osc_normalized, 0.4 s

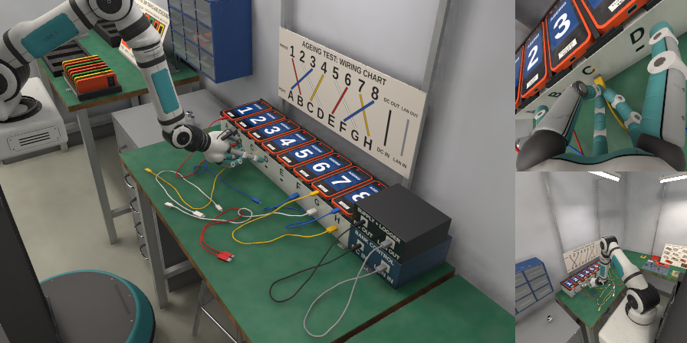R 655 -169 49, 83 0 -56, -56 0 -83, 2, tips 0 -5 144, 97 -32 141, 7 8 146, -8 7 146, -102 -33 138. Base. Camera 42 -1294 861, 42 71 -57, 85 -52 -1

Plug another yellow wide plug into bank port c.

[0.045, -0.001, -0.003, 0.005, -0.335, -0.001, 1.00, 0.000, 0.000, 0.000, 0.000, 0.000, 0.000, 0.000, -0.002, 0.006, 0.000, 0.000, 0.000, 0.000, 0.000, 0.000, 0.000, 0.000, 0.000]
